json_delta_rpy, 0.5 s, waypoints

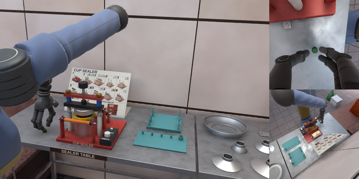R 572 15 41, -1 7 -100, -98 17 2, 28, tips 0 -26 176, 15 25 177, -15 25 178. Base. Camera -452 -700 659, 93 20 -32, 22 -97 4

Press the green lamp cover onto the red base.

{"arm": {"position": {"x": -0.2, "y": -0.3, "z": -18.0}, "grip": 0.17, "thumb": {"thumb_x": 0.0, "thumb_y": 0.4, "thumb_z": 1.3}, "index": {"index_x": 0.0, "index_y": -0.8, "index_z": 0.8}, "middle": {"middle_x": 0.0, "middle_y": -0.7, "middle_z": 0.9}}, "base": {"forward": 0.0, "left": -0.1, "turn_left": 0.0}}
